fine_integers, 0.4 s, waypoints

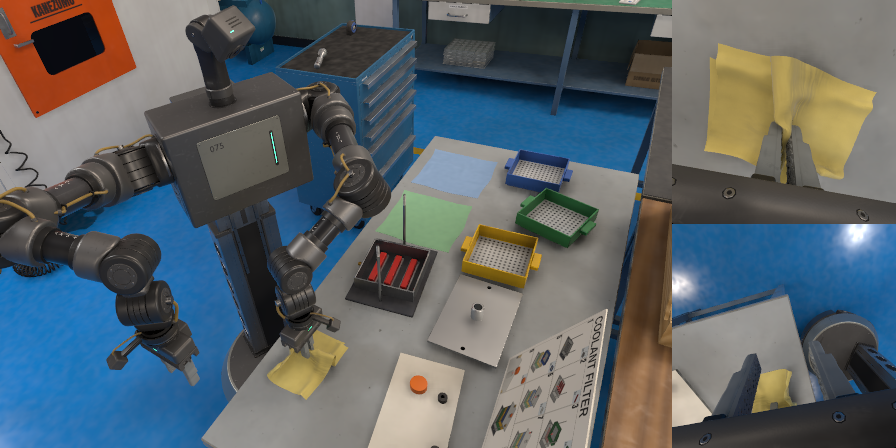R 500 -330 242, 0 1 -100, -89 -45 0, 51. L 462 -57 45, 0 0 -100, 44 -90 0, 7. Base. Camera 1153 -276 1041, -69 34 -64, 51 86 -9
50037,-33050,24247,-26692,16452,22,5064,46161,-5653,4494,30564,7173,-35,734,0,0,0

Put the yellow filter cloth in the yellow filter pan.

50031,-33048,24245,-26703,16469,21,5064,46915,-5302,15525,30571,7196,-45,671,-2,0,-4
